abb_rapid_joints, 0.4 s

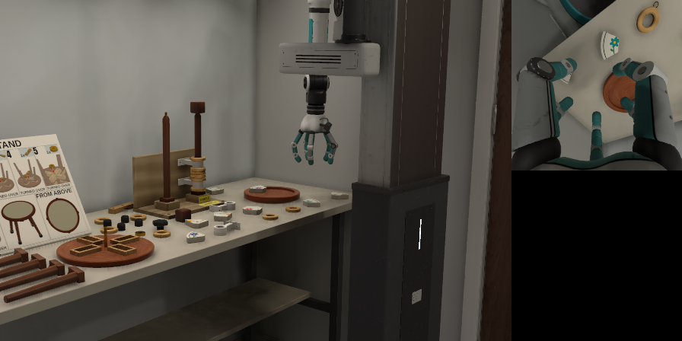R joints 33 55 123 4 3 -47, 370 -201 898, 0 0 -100, 99 17 0, 92, tips 0 -60 147, 49 -16 147, 30 41 147, -30 41 147, -49 -16 147. Torso joints 912. Camera -1083 1571 1260, 69 -70 -17, -71 -70 1
MoveAbsJ [33.1,54.6,122.6,4.3,2.8,-47.1], vmax, fine, tool0;
g_MoveTo 92.1;
Set_thumb [0.0,-59.5,147.0];
Set_index [48.9,-15.8,147.0];
Set_middle [30.0,41.5,147.0];
Set_ring [-30.4,41.5,147.0];
Set_little [-48.9,-15.8,147.0];
Set_torso [912.3];

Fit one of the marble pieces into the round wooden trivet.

MoveAbsJ [30.7,60.7,123.4,1.4,-3.9,-15.3], vmax, fine, tool0;
g_MoveTo 59.1;
Set_thumb [0.0,-44.2,147.0];
Set_index [31.6,-10.1,147.1];
Set_middle [18.9,26.0,147.1];
Set_ring [-19.2,26.0,147.1];
Set_little [-31.6,-9.7,147.1];
